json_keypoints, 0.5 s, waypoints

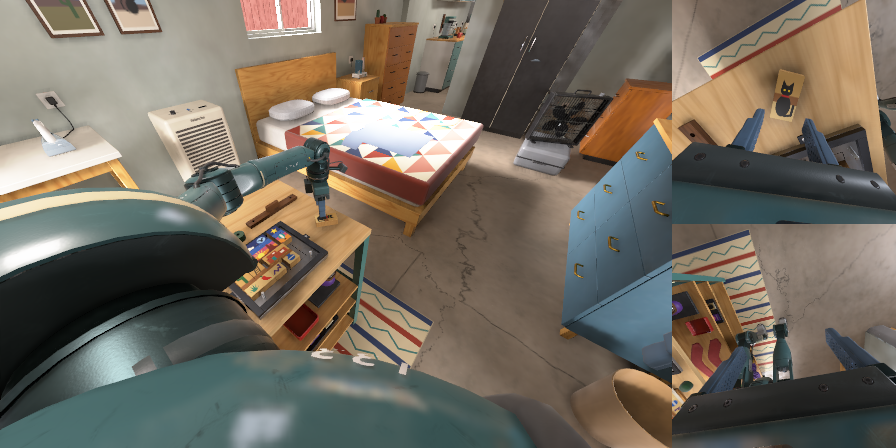R 356 -216 319, 0 0 -100, 0 -100 0, 110. L 521 475 74, 1 -1 -100, -61 -79 0, 54. Base. Head 39 44. Camera 93 52 572, 56 46 -69, 64 -77 0
{"right": {"points": [356.0, -216.2, 438.8, 356.0, -151.2, 318.8, 356.0, -281.2, 318.8]}, "left": {"points": [520.5, 475.4, 194.3, 498.9, 445.5, 74.3, 543.7, 503.9, 74.3]}, "base": [0.0, 0.0, 0.000], "head": [0.689, 0.766]}

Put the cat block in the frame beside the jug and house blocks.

{"right": {"points": [356.1, -216.0, 438.8, 356.1, -151.0, 318.8, 356.1, -281.0, 318.8]}, "left": {"points": [521.3, 476.8, 143.5, 500.0, 447.1, 23.4, 544.6, 505.6, 23.6]}, "base": [-0.2, 0.0, 0.000]}
